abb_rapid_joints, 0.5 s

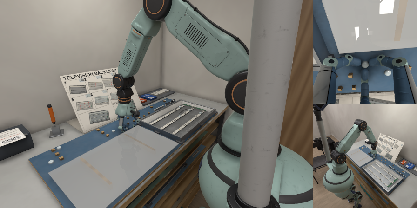R joints -3 40 104 0 29 -51, 480 28 9, 0 0 -100, 58 82 0, 21, tips 0 -19 133, 16 9 133, -16 9 132. Torso joints 287. Base. Camera -83 498 440, 58 -73 -37, -78 -62 1
MoveAbsJ [-3.1,39.6,103.8,-0.5,29.3,-51.3], vmax, fine, tool0;
g_MoveTo 21.2;
Set_thumb [0.0,-18.6,132.7];
Set_index [16.3,9.4,132.6];
Set_middle [-16.1,8.9,132.5];
Set_torso [287.3];
Set_base [0.0,0.0,0.0];

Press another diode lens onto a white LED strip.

MoveAbsJ [-3.2,39.7,103.8,-0.5,29.2,-51.2], vmax, fine, tool0;
g_MoveTo 0.0;
Set_thumb [0.0,-12.2,130.6];
Set_index [8.4,4.7,129.7];
Set_middle [-8.0,5.3,129.6];
Set_base [0.0,-0.2,0.0];
